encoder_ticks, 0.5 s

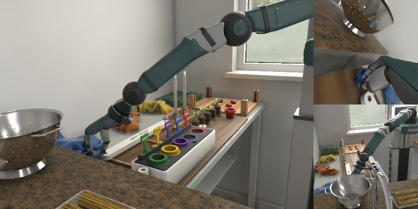R joints 56 95 31 10 0, 503 -637 62, 6 -9 -99, 55 -83 11, 8, tips 15 35 125, 21 57 126, 4 59 125. Torso joints 824. Base. Camera 1018 -27 427, -79 -56 -26, -57 82 -4
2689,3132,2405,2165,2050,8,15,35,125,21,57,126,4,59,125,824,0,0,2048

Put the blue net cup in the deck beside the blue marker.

2690,3026,2568,2107,2048,0,16,44,121,21,52,123,4,55,124,824,0,0,2048
